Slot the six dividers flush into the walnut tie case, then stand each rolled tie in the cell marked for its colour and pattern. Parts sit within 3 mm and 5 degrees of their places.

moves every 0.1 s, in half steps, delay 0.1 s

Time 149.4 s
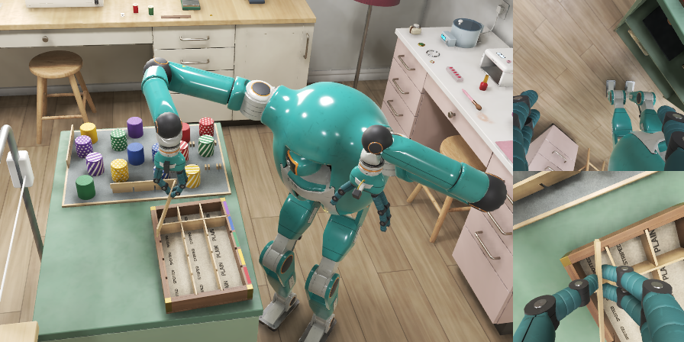C539 R450783561499600500600501496000t500494644i512508646m488508646e434726632 L580752516499600500416499555126t500575645i512426647m488426647e649720502

R510498458500464500500e502502458
R509500459499464499500
R507500458499462499500
R509500459500462500500
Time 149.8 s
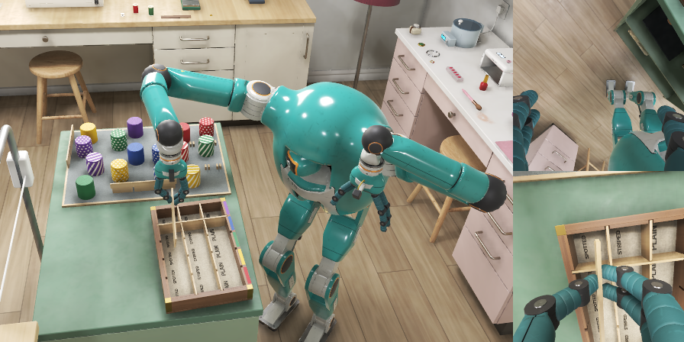C539 R452783552500600499597500523000t500494644i512508646m488508646e434727623 L580752516499600500416499555126t500575645i512426647m488426647e649720502

R510500458500462500500
R510500458499464499500
R510500458499464499500
R509500459501462499500
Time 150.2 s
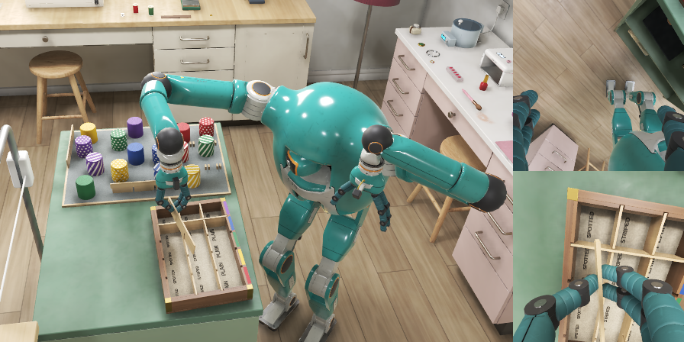C539 R454783543501600499587499549000t500494644i512508646m488508646e436728614 L580752516499600500416499555126t500575645i512426647m488426647e649720502

R510500458501462499500
R510500458500464500500
R509500459500464500500
R507500458500462500500
